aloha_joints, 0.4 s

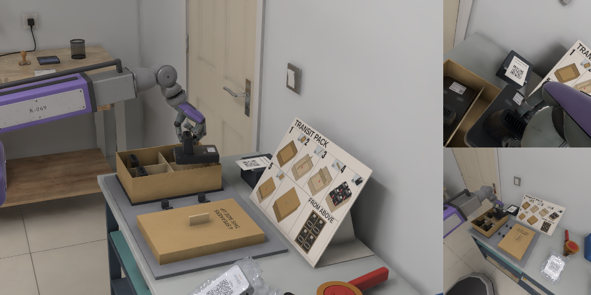R joints -7 96 102 -7 -70 14, 701 80 192, -17 1 -99, 98 -10 -17, 24, tips 16 28 121, 22 67 123, 5 66 122, -8 29 64, -17 31 56. Torso joints 699. Base. Camera 219 -1667 945, 30 87 -40, 95 -31 2
[-0.128, 1.675, 0.102, -0.121, -1.216, 0.246, 0.25, 0.016, 0.028, 0.121, 0.022, 0.067, 0.123, 0.005, 0.066, 0.122, -0.008, 0.029, 0.064, -0.017, 0.031, 0.056, 0.699, 0.000, 0.000, 0.000]

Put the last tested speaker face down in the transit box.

[-0.137, 1.664, 0.098, -0.045, -1.185, 0.090, 0.10, 0.019, 0.054, 0.111, 0.021, 0.048, 0.118, 0.005, 0.054, 0.117, -0.008, 0.028, 0.063, -0.016, 0.030, 0.057, 0.699, 0.000, 0.000, 0.000]
